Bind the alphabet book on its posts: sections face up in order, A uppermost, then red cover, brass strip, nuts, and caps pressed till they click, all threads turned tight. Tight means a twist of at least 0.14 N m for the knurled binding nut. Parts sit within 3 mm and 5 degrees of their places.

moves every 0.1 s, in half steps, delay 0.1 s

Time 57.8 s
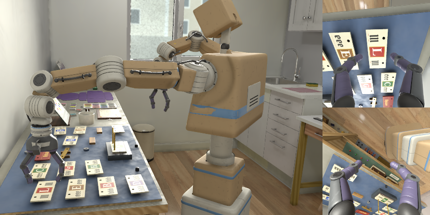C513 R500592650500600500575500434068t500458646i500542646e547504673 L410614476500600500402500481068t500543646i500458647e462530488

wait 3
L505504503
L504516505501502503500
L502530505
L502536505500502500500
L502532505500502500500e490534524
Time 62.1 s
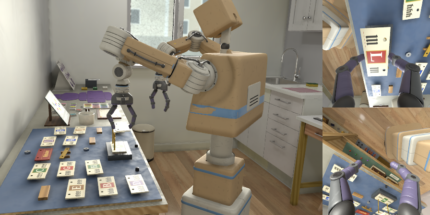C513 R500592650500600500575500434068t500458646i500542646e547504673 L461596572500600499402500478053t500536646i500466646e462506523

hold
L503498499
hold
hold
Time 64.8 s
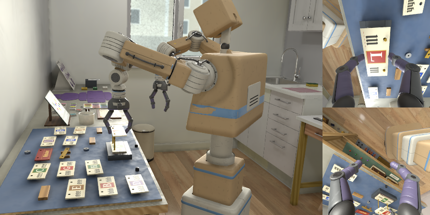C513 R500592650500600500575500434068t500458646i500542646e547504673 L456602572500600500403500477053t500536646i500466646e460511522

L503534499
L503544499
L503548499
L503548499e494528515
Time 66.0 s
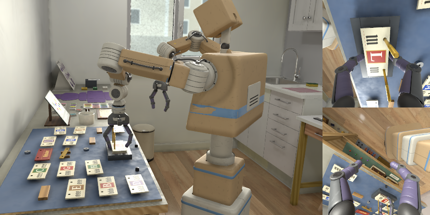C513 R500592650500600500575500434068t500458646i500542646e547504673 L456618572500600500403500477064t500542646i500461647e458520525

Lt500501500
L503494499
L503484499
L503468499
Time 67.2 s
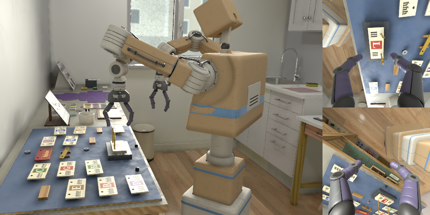C513 R500592650500600500575500434068t500458646i500542646e547504673 L456592572500600500403500477068t500543646i500458647e462504521

hold
hold
B500499502
B500498507
B501495515
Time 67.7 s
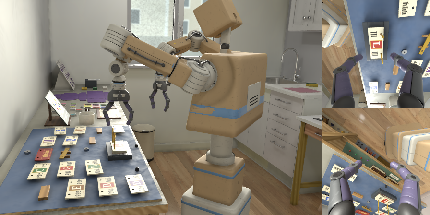C513 R500592650500600500575500434068t500458646i500542646e546504673 L456592571500600500403500476068t500543646i500458647e463505520

B502492523
B502489531
B502486538
B503484546
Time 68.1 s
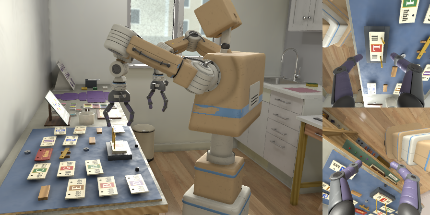C513 R496592648500600500580500440068t500458646i500542646e539504675 L458593566500600500405500469068t500543646i500458647e469505516

B504481554
B504480559
B505477566
B505476570
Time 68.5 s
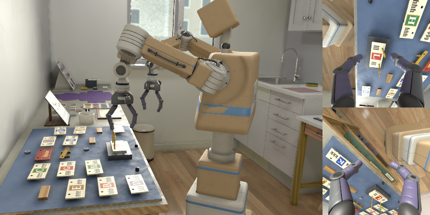C513 R487592642500600500589500454068t500458646i500542646e525504676 L463593556500600500411500454068t500543646i500458647e484505507

B506474574
B506473578
B506472582
B506471584
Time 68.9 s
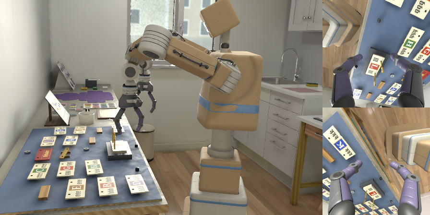C513 R478592633500600500597500474068t500458646i500542646e507504674 L473592543500600500423500436068t500543646i500458647e504505500

B507470587
B507470587
B507470586
B507471584
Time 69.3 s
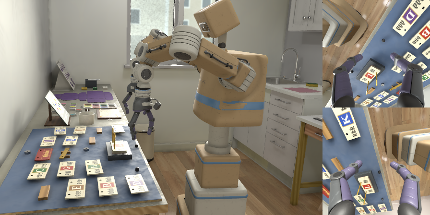C513 R469592620500600500600500499068t500458646i500542646e487504667 L487592532500600500442500419068t500543646i500458647e528505498

B507471584
B506472581
B506473577
B506475573
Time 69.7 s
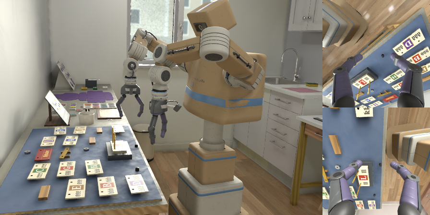C513 R464592606500600500597500523068t500458646i500542646e470504656 L503593525500600500463500407068t500543646i500458647e551505502

B505477568
B504478563
B504480557
B504482552
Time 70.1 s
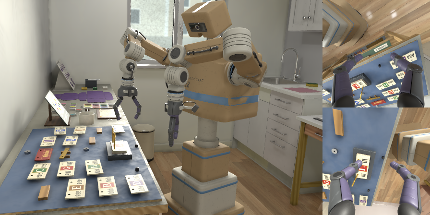C513 R463592594500600500591500542068t500458646i500542646e459504645 L517593522500600500482500402068t500543646i500458647e568505508

B503485544
B502487536
B502490529
B501492522
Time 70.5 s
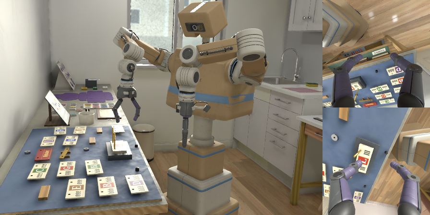C513 R463592587500600500585500553068t500458646i500542646e454504637 L526593522500600500494500400068t500543646i500458647e577505514

B501495513
hold
hold
hold
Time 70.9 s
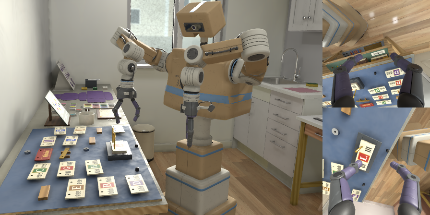C513 R463592585500600500583500556068t500458646i500542646e453504635 L528592522500600500498500400068t500543646i500458647e578505515

hold
hold
R496502516500502500500
R492508534500504500500
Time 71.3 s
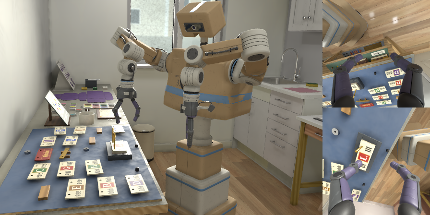C513 R463593585500600500583500555068t500458646i500542646e452504636 L528592522500600500498500400068t500543646i500458647e578505515

R484516562500508500500
R478522583500512500500
R475526597500514500500
R474528599500514500500
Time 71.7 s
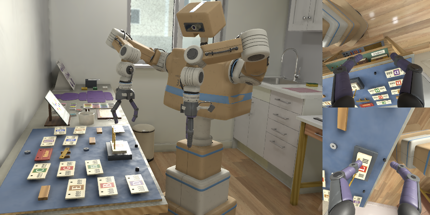C513 R459597601500600499587501549068t500458646i500542646e443506648 L528592522500600500498500400068t500543646i500458647e578505515

R472528603500514500500
R472528603501514498500e464516583
R474528599503514499500
R476528600502514501500
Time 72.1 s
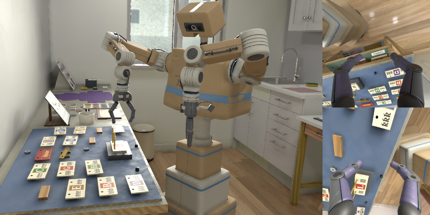C513 R453604622500600499592500539068t500458646i500542646e435510666 L528592522500600500498500400068t500543646i500458647e578504515

R476528600502514501500
R475528597500514500500
R474526595500514500500
R476524591502512501500
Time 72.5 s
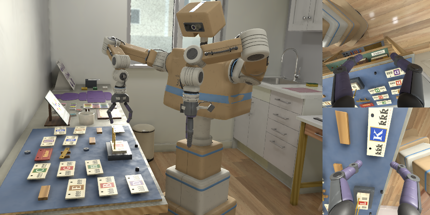C513 R448610642500600499596500529068t500458646i500542646e432517688 L528592522500600500498500400068t500543646i500458647e578505515

R484518570503508499500
R491512545502506501500
R497504519
R501498507
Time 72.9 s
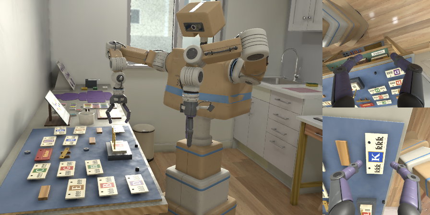C513 R445614653500600500597500525068t500458646i500542646e433521699 L528592522500600500498500400068t500543646i500458647e578505515

R502496501
hold
hold
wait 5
R504496497
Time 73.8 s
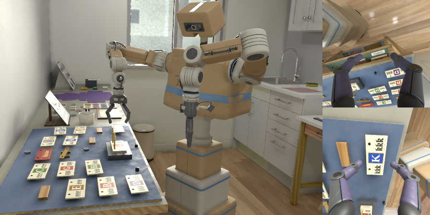C513 R445614653500600500597500525068t500458646i500542646e433521699 L528592522500600500498500400068t500543646i500458647e578504515

hold
hold
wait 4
R502506501
R501518503
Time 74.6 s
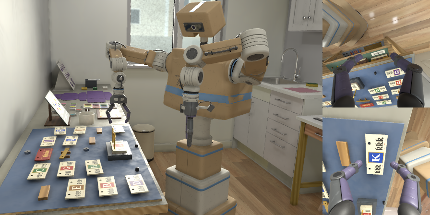C513 R445613652500600500597500525068t500458646i500542646e433521699 L528592522500600500498500400068t500543646i500458647e578504515

R501532503501502498500
R499540502
R500532500
R502520501t500506500i500494500
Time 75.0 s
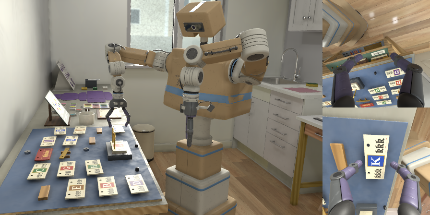C513 R445621653501600501597499524068t500458646i500542646e432525697 L528592522500600500498500400068t500543646i500458647e578505515

R503510499t500501500i500498500
Rt500505500i500492500
Rt500505500i500495500
R502498501i500495500
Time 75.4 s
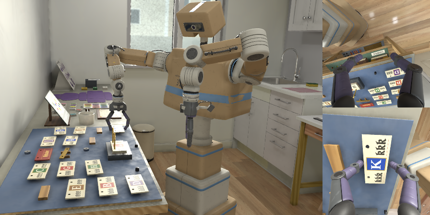C513 R445623653501600500597499524059t500462646i500537646e432526696 L528592522500600500498500400068t500543646i500458647e578504515

Rt500501500i500495500
Rt500502499
Rt500506499i500490499
Rt500508499
R503494499t500508499i500490498
R503480499
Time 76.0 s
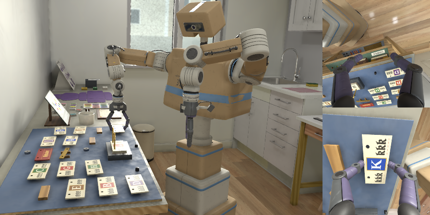C513 R445623653501600500597499524054t500464646i500534647e432526697 L528592522500600500498500400068t500543646i500458647e578505515

R505464496i500489498
R510450467
R518444435
R522448410
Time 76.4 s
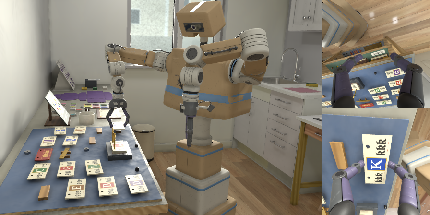C513 R446616648500600500597500524053t500464646i500534647e431521691 L528592522500600500498500400068t500543646i500458647e578504515

R524458400
R526462397
R527462395
R526462397497502501500
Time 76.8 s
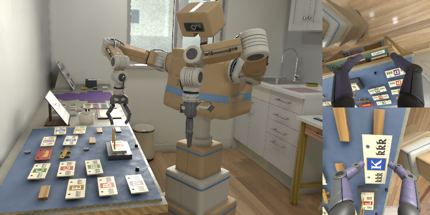C513 R450607627501600501597499524053t500464646i500534647e433514669 L528592522500600500498500400068t500543646i500458647e578504515

R524462396
R525462394e541474407
R527462395e554464408
R524464396e562468410
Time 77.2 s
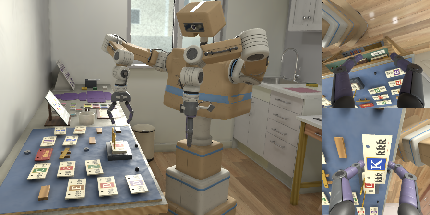C513 R455600605500600500597500523053t500464646i500534647e441509650 L528592522500600500498500400068t500543646i500458647e578505515

R524468396
R524480396
R523490399
R517498423
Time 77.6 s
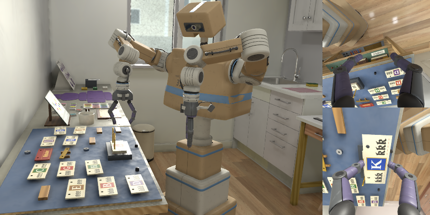C513 R460595582500600500597499523053t500464646i500534647e455507631 L528592522500600500498500400068t500543646i500458647e578505515

R510502454
R505502482
R501500498
hold
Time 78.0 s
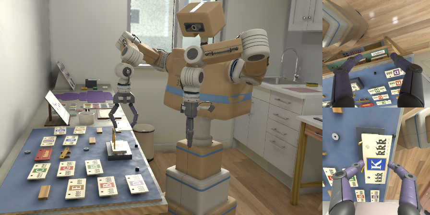C513 R462595573500600500597500523053t500464646i500534647e460509626 L528593522500600500498500400068t500543646i500458647e578504515

hold
hold
hold
R499498506
R496500507
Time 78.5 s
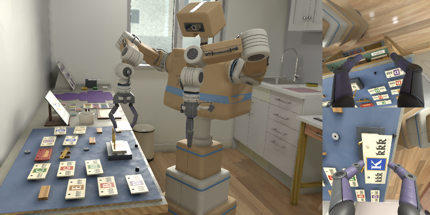C513 R462596573500600500597500523053t500464646i500534647e460509626 L528593522500600500498500400068t500543646i500458647e578505515

hold
R500498504
hold
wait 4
R490502502500502500500
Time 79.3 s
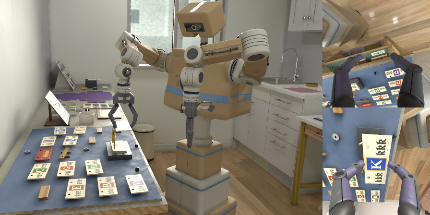C513 R461596573500600500597500523053t500464646i500534647e460509626 L528593522500600500498500400068t500543646i500458647e578505515

R479508498
R475516496
R479518498
R488518501499502502500
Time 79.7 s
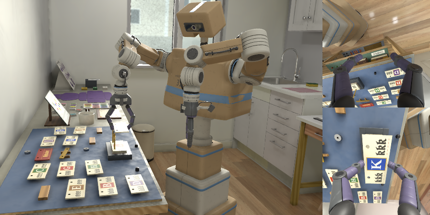C513 R457598572500600500597500522053t500464646i500534647e460512625 L528593522500600500498500400068t500543646i500458647e578505515

R496514503
R501508503
hold
hold
